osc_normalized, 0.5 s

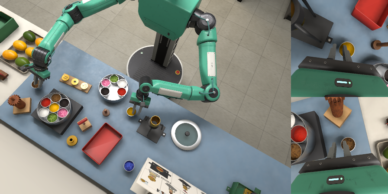R 834 -419 78, 52 -8 -85, -7 -100 5, 22. L 669 155 51, 51 7 -86, 26 -96 7, 22. Base. Camera 1011 307 1194, -37 -12 -92, -50 86 9

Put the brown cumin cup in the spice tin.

[0.000, 0.000, 0.000, 0.000, 0.000, 0.000, 0.60, 0.001, 0.000, -0.007, 0.006, 0.012, 0.000, 1.00, 0.000, 0.000, 0.000]
